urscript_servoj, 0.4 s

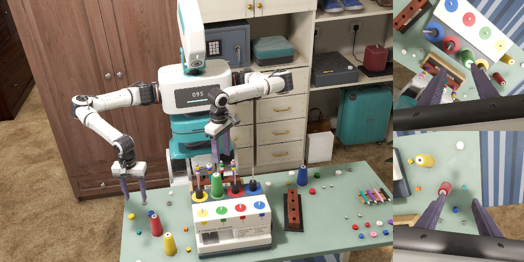R joints 113 56 -119 101 -79 78 -124, 465 -314 232, 1 0 -100, -27 -96 0, 61. L joints 112 19 -93 87 -70 95 -67, 456 49 370, 1 0 -100, 70 -71 0, 55. Torso joints 397. Base. Camera 1663 -105 1270, -84 5 -54, 11 99 -9
servoj([1.9744, 0.9778, -2.0772, 1.7573, -1.3862, 1.3680, -2.1655]) # right
rq_move(133) # right
servoj([1.9559, 0.3254, -1.6205, 1.5166, -1.2156, 1.6608, -1.1627]) # left
rq_move(145) # left
set_torso([0.397])
set_base([0.000, 0.000, 0.0000])

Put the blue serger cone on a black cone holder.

servoj([1.9746, 0.9772, -2.0771, 1.7576, -1.3866, 1.3683, -2.1645]) # right
servoj([1.9302, 0.6426, -1.6683, 1.8665, -1.2664, 1.6001, -1.1459]) # left
rq_move(131) # left
set_base([0.000, 0.000, 0.0001])
